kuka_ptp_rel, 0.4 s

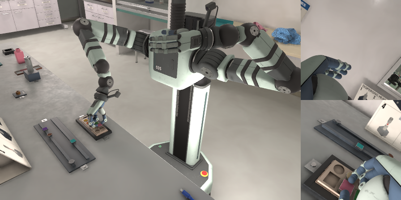R joints 116 33 44 128 35 38 4, 460 -97 21, 4 35 -94, 99 -12 0, 9, tips 15 24 91, 15 52 92, 6 38 53, -8 36 47. L joints 152 87 82 131 45 -3 32, 421 214 479, 37 -93 -4, -93 -37 -2, 81, tips 13 10 103, 18 -89 104, 3 -89 105, -11 -90 102. Torso joints 618. Base. Camera 926 651 670, -63 -58 -52, -68 73 0

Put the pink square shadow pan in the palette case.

R: PTP_REL {A1 -0.50, A2 0.59, A3 -0.33, A4 -0.61, A5 -1.62, A6 -0.42, A7 -2.67}
R: GRIP(7.0)
R: SET_thumb({thumb_x 0.0, thumb_y -4.9, thumb_z 1.3})
R: SET_index({index_x -1.0, index_y 4.1, index_z 2.4})
